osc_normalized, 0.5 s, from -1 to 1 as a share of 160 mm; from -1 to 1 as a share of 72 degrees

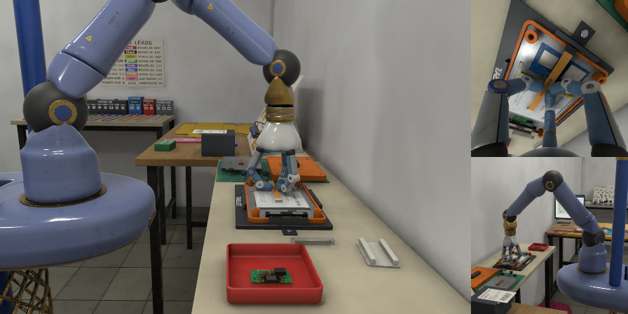R 498 26 819, 1 0 -100, 100 1 1, 7, tips 0 -17 133, 7 5 133, -7 5 133. Base. Camera 398 -673 1047, 1 98 -22, 100 -1 1

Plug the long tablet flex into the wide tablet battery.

[-0.012, -0.234, 0.059, 0.000, 0.000, -0.007, 1.00, 0.000, 0.000, 0.000, 0.000, 0.000, 0.000, 0.000, 0.000, 0.000, 0.000, 0.000, 0.000]
